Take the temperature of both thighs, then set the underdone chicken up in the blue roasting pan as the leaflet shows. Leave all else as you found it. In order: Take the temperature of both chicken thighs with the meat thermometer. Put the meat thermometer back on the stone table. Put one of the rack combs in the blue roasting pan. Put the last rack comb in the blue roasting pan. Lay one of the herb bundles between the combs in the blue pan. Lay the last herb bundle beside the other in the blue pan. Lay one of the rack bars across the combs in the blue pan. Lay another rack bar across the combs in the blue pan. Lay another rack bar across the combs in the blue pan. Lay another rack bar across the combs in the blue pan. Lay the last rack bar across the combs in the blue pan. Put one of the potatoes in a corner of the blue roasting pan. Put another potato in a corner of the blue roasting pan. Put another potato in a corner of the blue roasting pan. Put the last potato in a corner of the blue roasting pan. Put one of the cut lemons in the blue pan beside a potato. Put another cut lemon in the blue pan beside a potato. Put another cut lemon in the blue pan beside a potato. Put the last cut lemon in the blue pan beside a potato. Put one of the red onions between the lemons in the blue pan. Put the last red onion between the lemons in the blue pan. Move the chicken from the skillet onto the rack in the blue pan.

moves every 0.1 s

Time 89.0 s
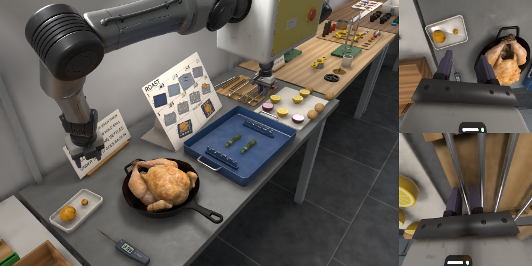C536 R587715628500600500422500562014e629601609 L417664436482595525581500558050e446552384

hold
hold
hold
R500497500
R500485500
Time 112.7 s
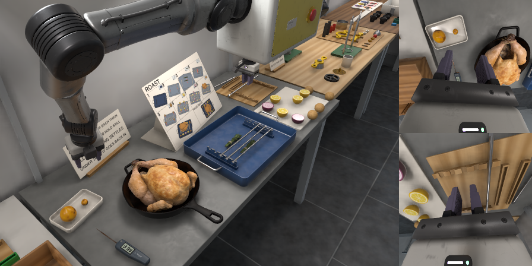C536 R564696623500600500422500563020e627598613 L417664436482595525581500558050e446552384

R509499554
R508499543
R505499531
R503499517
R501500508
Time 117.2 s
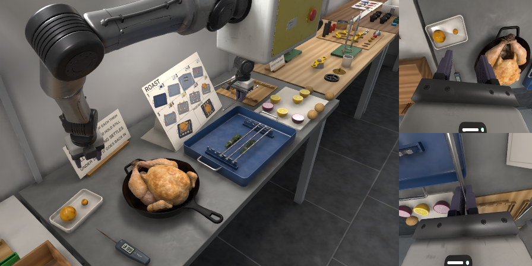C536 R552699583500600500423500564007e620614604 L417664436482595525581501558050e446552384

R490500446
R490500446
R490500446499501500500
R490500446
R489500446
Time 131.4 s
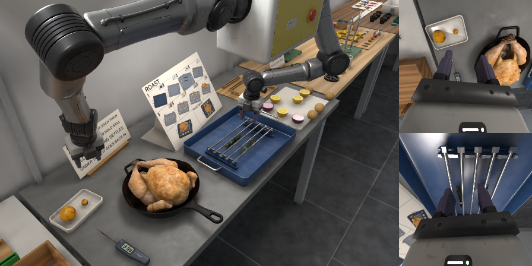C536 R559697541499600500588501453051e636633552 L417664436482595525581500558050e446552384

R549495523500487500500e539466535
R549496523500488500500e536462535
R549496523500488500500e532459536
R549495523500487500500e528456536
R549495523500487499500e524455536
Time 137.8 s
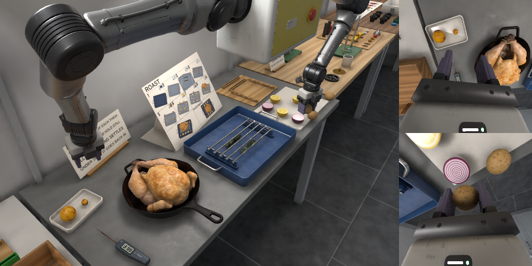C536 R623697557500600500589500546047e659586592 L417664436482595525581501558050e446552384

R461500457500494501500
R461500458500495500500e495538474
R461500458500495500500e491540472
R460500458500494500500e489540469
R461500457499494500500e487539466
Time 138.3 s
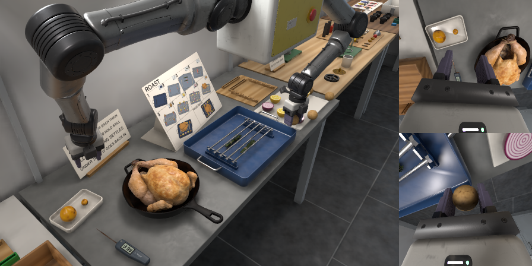C536 R601697532500600500583500556047e656606578 L417664436482595525581501558050e446552384

R461500457500495500500e483539464
R461500458500495500500
R460500458500494500500
R461500458500494500500
R461500457500495500500e471532462
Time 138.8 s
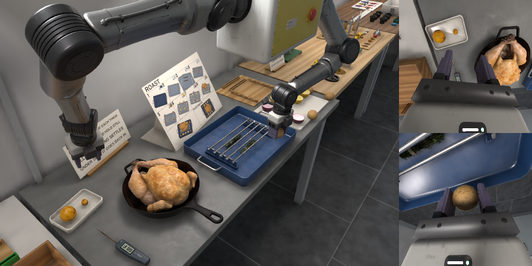C536 R580697510500600500577500564047e645625558 L417664436482595525581501558050e446552384

R461500458500495500500
R460500458500494500500
R461500458499494500500
R461500457499495500500e462520464
R461500458500495501500e460517465
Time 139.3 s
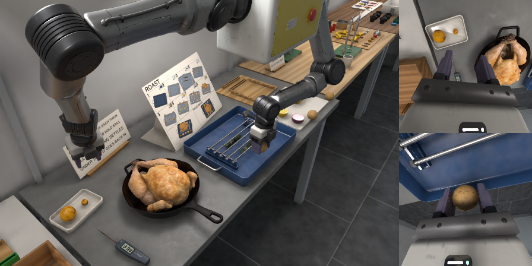C536 R560697488500600500570500571047e627638538 L417664436482595525581501558050e446552384

R461501458500494500500e459513464
R464505460500494500500e460509466
R472519471e466506476
R483533483499498500500e475505486
R494539493499499500500e483503495
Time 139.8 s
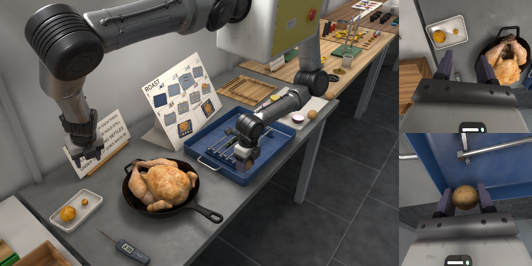C536 R546705473500600501565500576047e609643523 L417664436481595525581501558050e446552384

R499536498
R501526500
R500515501
R500506501
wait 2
R500501501500500500510
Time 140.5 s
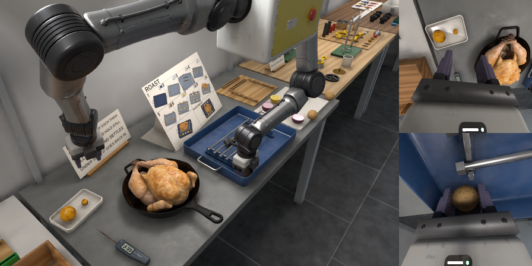C536 R546716472500600500565500576047e605644522 L417664436482595525581500558050e446552384

R500501501500500500509
hold
hold
R501500500
hold
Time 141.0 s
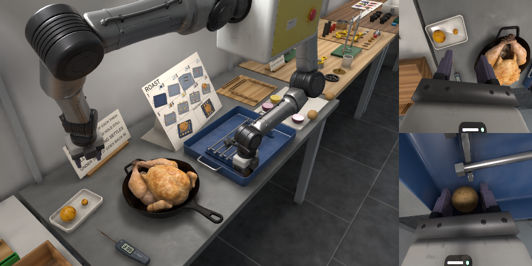C536 R546717473500600500565500576056e605644522 L417664436482595525581500558050e446552384

R500489500
R500471500
R504460504
R512460511e520498512
R522470522
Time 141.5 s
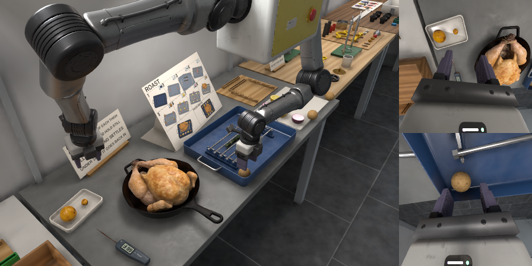C536 R547703474500600500565501576056e611643524 L417664436482595525581500558050e446552384

R531483532
R537493538
R539496540e536488539
R538496540e534485540
R537496539e533482540
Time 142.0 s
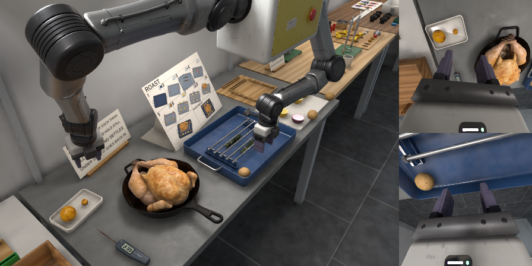C536 R565697493500600500565500576056e629637542 L417664436482595525581500558050e446552384

R538496539e533479539
R538496539e531476539
R538495539e529472539
R538495539e527469539
R538496538e524467539
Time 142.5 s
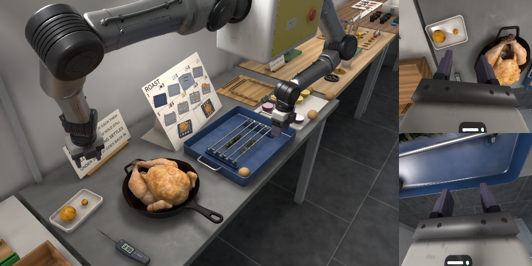C536 R585694513500600500565500576056e645624563 L417664436482595525581500558050e446552384

R538496538e521465538
R537495539e519462538
R537495539e516460537
R537496539
R538496538
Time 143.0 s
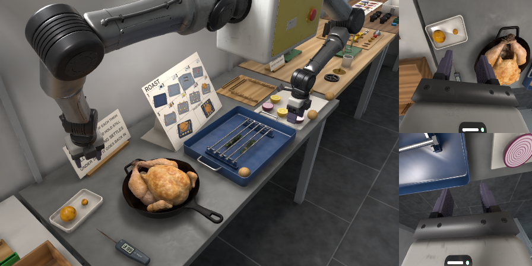C536 R604692534500600500565500576056e654604583 L417664436482595525581500558050e446552384

R538496539
R537495539
R537495539
R537495538
R538495538
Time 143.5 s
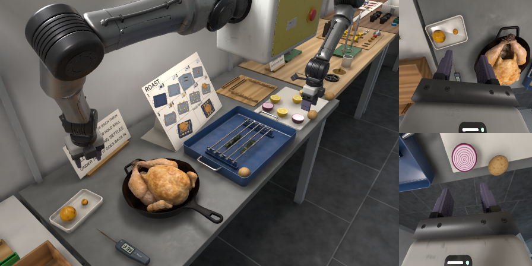C536 R624690554500600500565500576056e657582597 L417664436482595525581500558050e446552384

R538496539
R533496535
R524497526
R515498515
R508499507
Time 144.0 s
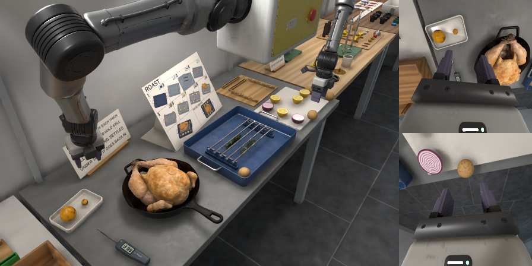C536 R638688569500600500565500576056e655569604 L417664436482595525581500558050e446552384

R504500503
R501500501
hold
hold
hold
R497519501500500500510
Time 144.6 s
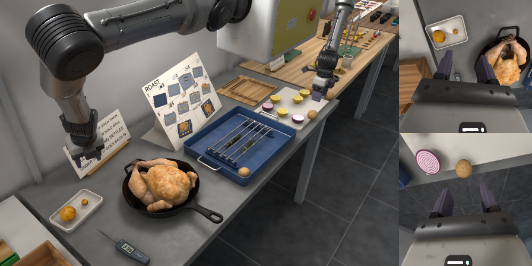C536 R639688570500600500565500576056e654569605 L417664436482595525581500558050e446552384

R494538502
R493545501
R495540501
R498534502e497530488
R499529501e495525491
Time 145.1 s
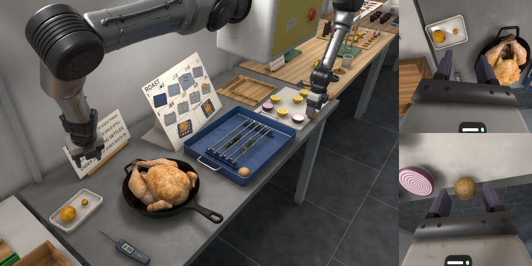C536 R637709571500600500565500576066e656586597 L417664436482595525581501558050e446552384

R500521500
R500514499
R500507500
hold
R501500500
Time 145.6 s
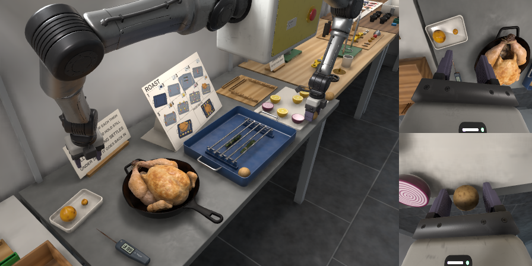C536 R637714571500600500565500576066e654591594 L417664436482595525581500558050e446552384

R501500500
R500500500500500500497
R500500500500500500496
R500500500
hold
R500500500500500500497
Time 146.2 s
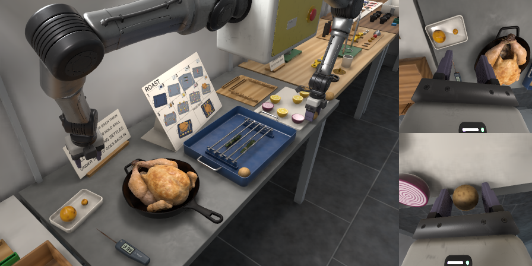C536 R637714571500600500565500576059e654591594 L417664436482595525581500558050e446552384

hold
R500500500500500500497
hold
R500500500500500500497
hold
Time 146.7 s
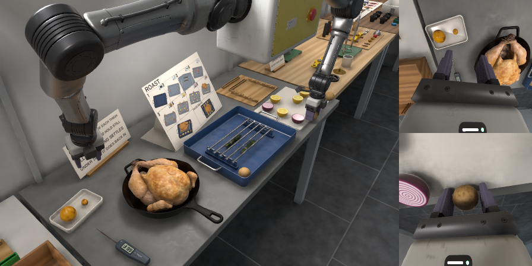C536 R637714571500600500565500576053e654591594 L417664436482595525581500558050e446552384

R500500500500500500497
hold
R500500500500500500497
hold
R500500500500500500497
hold
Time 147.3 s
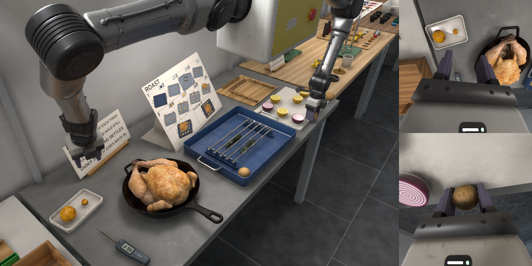C536 R637714571500600500565500576047e654591594 L417664436482595525581500558050e446552384

R500497500
R500481500
R499464499
R491458492
R480464481
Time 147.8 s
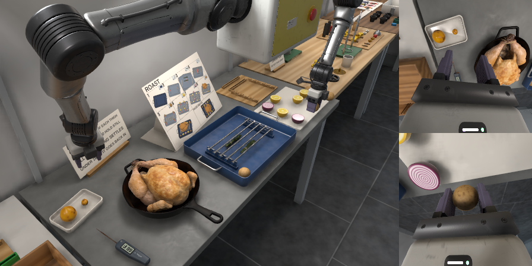C536 R635700569500600500565500576046e655582598 L417664436482595525581500558050e446552384

R468479468
R461492462
R457500459
R457501459
R458501459e493540478
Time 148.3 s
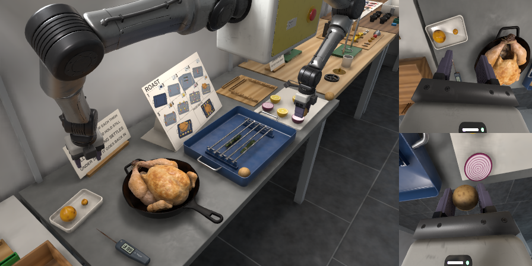C536 R614697549500600500565500576046e655592593 L417664436482595525581501558050e446552384

R458500460
R457501461
R461505462
R471520471
R482534483
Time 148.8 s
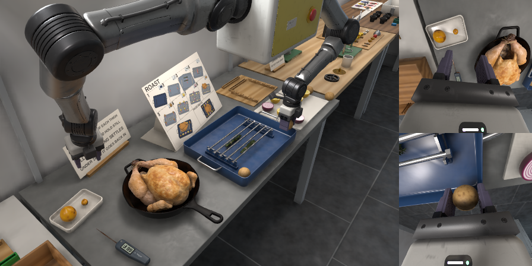C536 R596703531500600500565500576046e650613578 L417664436482595525581501558050e446552384

R492539493
R498536498e487517490
R500526500
R500514501
R501505500500500500500
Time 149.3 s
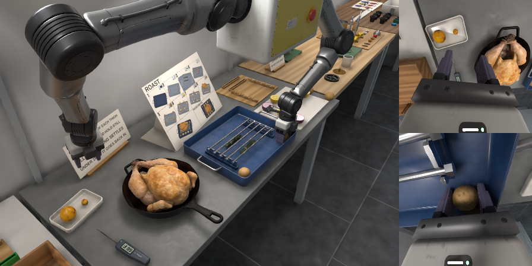C536 R594716530500600500565500576047e644621572 L417664436482595525581501558050e446552384

hold
hold
R500501501500500500509
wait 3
R500500500
hold
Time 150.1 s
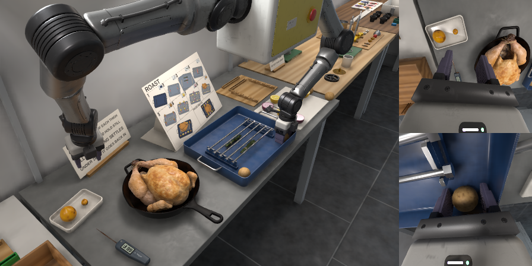C536 R595717530500600500565500576055e644621572 L417664436482595525581500558050e446552384

R500496500
R500480500
R501463502500499500500
R505458513500495500500
R508464528500491500500
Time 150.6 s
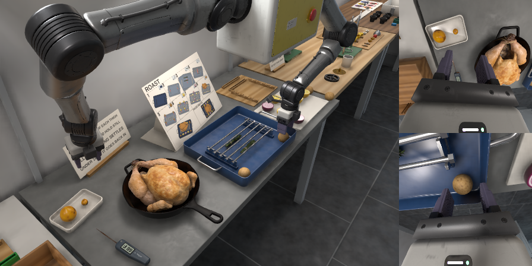C536 R596702533500600500561500579055e648615577 L417664436482595525581500558050e446552384

R511478543501486500500
R514490552501483500500
R516496555500481500500
R516496556500481500500
R516496557500481500500
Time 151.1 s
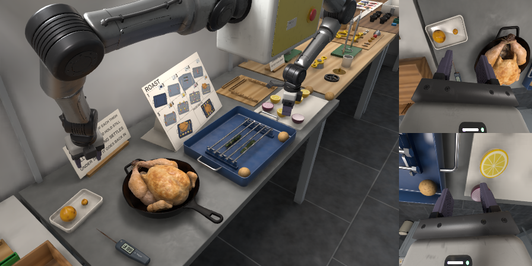C536 R603697560500600500534500594055e649597596 L417664436482595525581500558050e446552384

R516496556500481500500
R519496555500480500500
R522496552500480500500
R528496550500480499500
R532496547500480499500
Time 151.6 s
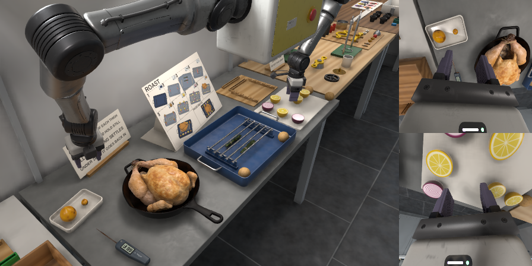C536 R615695588500600500499500600055e649579607 L417664436482595525581500558050e446552384

R537495544500479500500
R541496539500479500500
R545496535501480500500
R548496531501480500500
R551496526500480500500
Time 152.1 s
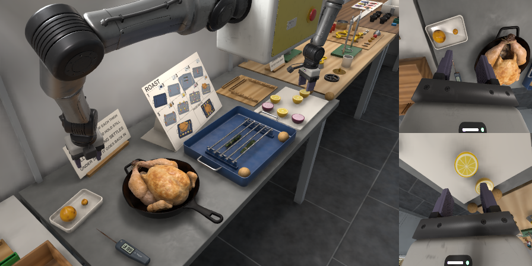C536 R637693607500600501463499593055e649567610 L417664436482595525581500558050e446552384

R550496522500482500500
R537497516500487500500
R523498510500492499500
R514500506500494499500
R513500505500495500500
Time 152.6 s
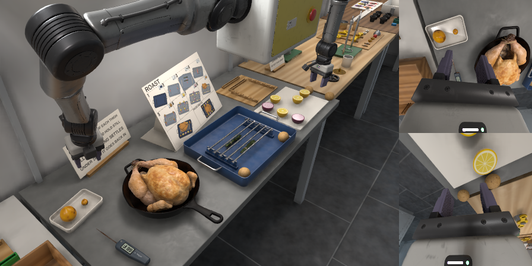C536 R653692613500600500445500584055e650564610 L417664436482595525581500558050e446552384

R514499505500495500500
R514499506500495500500
R514499506501495500500e506500496
R520499508500493500500e507501494
R533498512500489500500e508503492
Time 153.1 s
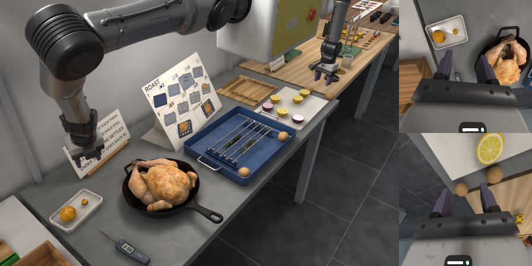C536 R660692616500600500438500578055e651565609 L417664436482595525581501558050e446552384

R544496518500485500500e510505490
R542495517501486500500e508506491
R529497512501490500500e506506493
R515500508500494500500
R508500503
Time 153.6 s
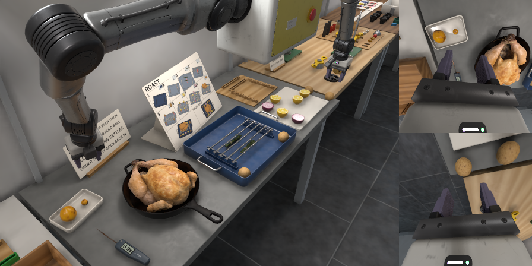C536 R675690623500600500424500565055e655567605 L417664436482595525581500558050e446552384

R503500501500499500500
hold
hold
hold
R498519497500500500510
R496537493
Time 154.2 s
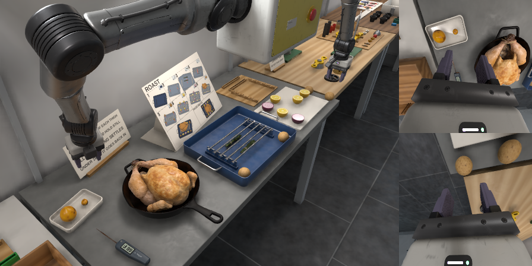C536 R676693623500600500424500565055e655570603 L417664436482595525581500558050e446552384

R493546490
R494541493
R497535498
R499529499
R500522500
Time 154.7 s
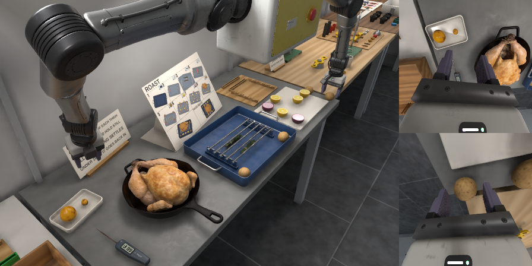C536 R674713620500600500424500564065e654592595 L417664436482595525581501558050e446552384

R500515500
R500508500
hold
hold
hold
R501499500500501500497
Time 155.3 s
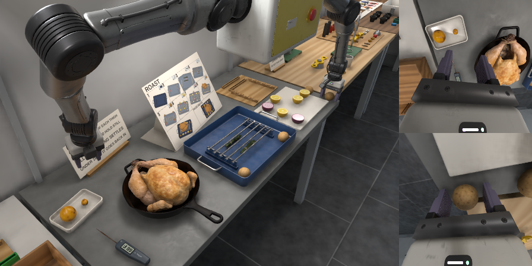C536 R674717620500600500424500565065e652597593 L417664436482595525581500558050e446552384

R500500500500501500496
hold
R500500500
hold
R500500500500499500497
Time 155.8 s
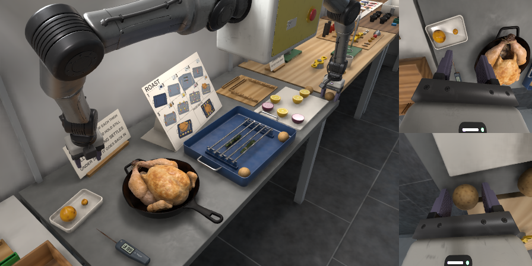C536 R674717620500600500424500565061e652597593 L417664436482595525581500558050e446552384

hold
R500500500500500500497
hold
R500500500500500500497
R500500500
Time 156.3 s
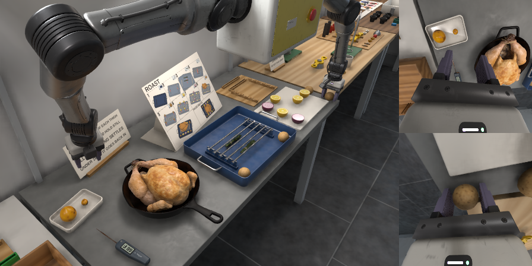C536 R674717620500600500424500565052e652597593 L417664436482595525581500558050e446552384

R500500500500500500497
hold
R500500500500500500497
hold
R500500500500500500497
hold
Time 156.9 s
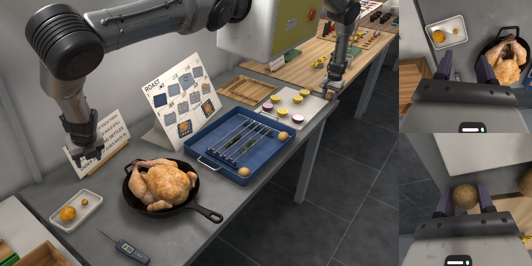C536 R674717620500600500424500565047e652597593 L417664436482595525581500558050e446552384

hold
R500490500500500500496
R500473500500500500509
R498457500501502500500
R491451497500504500500
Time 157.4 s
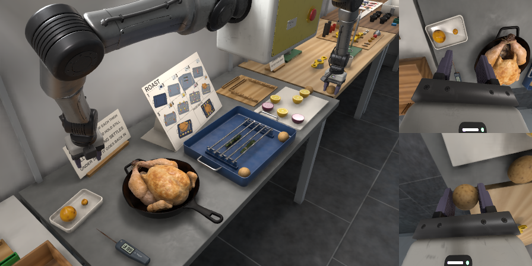C536 R673705620500600501425500566047e655585598 L417664436482595525581500558050e446552384

R477461491499508500500
R463480486499512501500
R458494483500514501500
R465499485500512500500
R473500490500510500500
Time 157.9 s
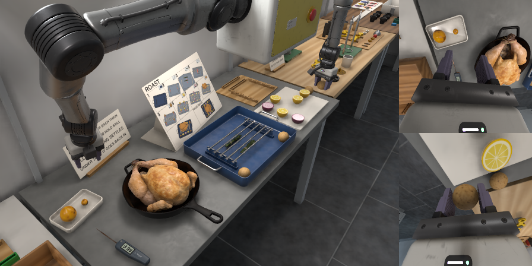C536 R656697613500600501440500580047e652569607 L417664436482595525581501558050e446552384

R477500492500508500500
R479500490500508500500
R471500488500511500500
R459500483499515500500
R449500480499517500500
